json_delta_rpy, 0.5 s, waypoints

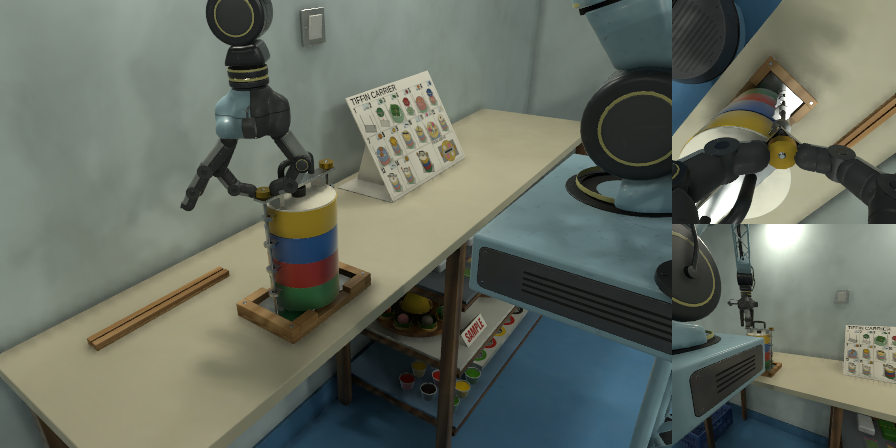R 544 236 253, -1 0 -100, 74 67 -1, 19, tips 0 -24 156, 30 115 164, 0 19 159, -30 114 166. Base. Camera -72 759 592, 59 -67 -45, -76 -64 -4

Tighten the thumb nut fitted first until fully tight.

{"arm": {"position": {"x": 0.0, "y": 0.1, "z": 0.3}, "rotation": {"roll": 0.0, "pitch": 0.0, "yaw": -15.3}, "grip": 0.03, "thumb": {"thumb_x": 0.0, "thumb_y": 15.3, "thumb_z": -6.7}, "index": {"index_x": 0.0, "index_y": -15.2, "index_z": 9.8}, "middle": {"middle_x": 0.0, "middle_y": -25.1, "middle_z": -13.8}, "ring": {"ring_x": 0.0, "ring_y": -15.2, "ring_z": 8.5}}}
